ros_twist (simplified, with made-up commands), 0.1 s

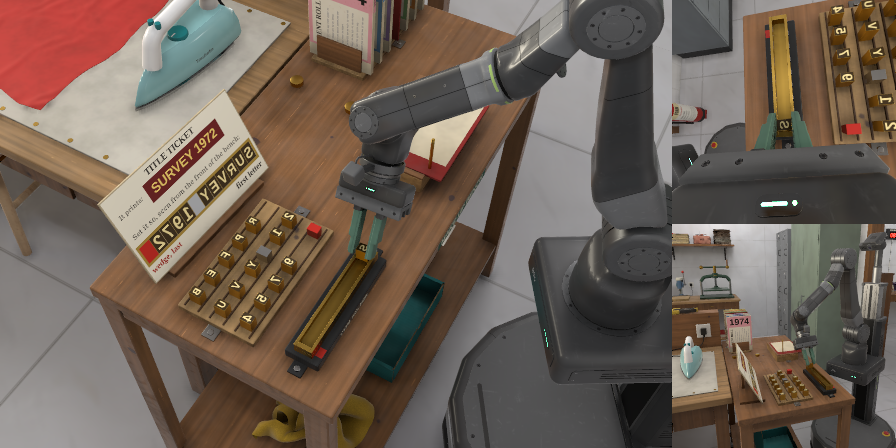R 485 -18 64, 21 49 -84, 86 -50 -8, 20. Base. Camera 533 725 1124, -1 -60 -80, -100 2 -1

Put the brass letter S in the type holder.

twist: {linear: {x: -0.015, y: -0.001, z: -0.019}, angular: {x: -0.13, y: -0.17, z: 0.01}}
gripper: {position: 0.012}
cmd_vel: {linear: {x: 0.000, y: 0.000}, angular: {z: 0.00}}
